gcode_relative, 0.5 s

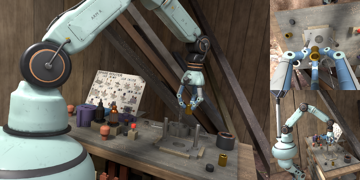R 339 -432 216, 0 0 -100, 80 60 0, 24, tips 0 -20 145, 18 9 146, -17 9 145. Base. Camera -543 -317 422, 97 13 -18, 15 -98 9

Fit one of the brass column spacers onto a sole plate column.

G91 G1 X-4.3 Y-38.7 Z-29.4 A0.0 B-0.2 C-0.5 S8.7
M100 (middle) -1.4 -1.0 0.5
